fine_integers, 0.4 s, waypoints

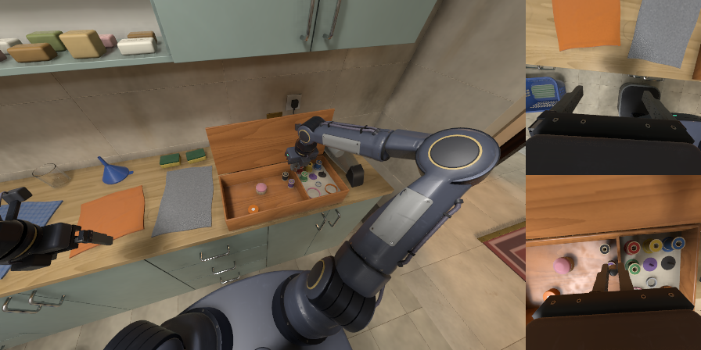R 501 -298 127, 26 0 -97, -1 -100 0, 17. L 314 362 221, 25 0 -97, 0 -100 0, 110. Base. Head -16 49. Camera 47 -22 656, 63 -19 -75, -28 -96 0
50060,-29842,12744,31140,-222,4059,1660,31440,36152,22099,31123,59,4028,11000,0,0,0,-2865,8476

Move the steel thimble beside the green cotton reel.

44650,-38485,11791,31133,-216,4020,1391,31412,36151,22127,31131,59,4043,11000,5,-2,1,-2865,8476
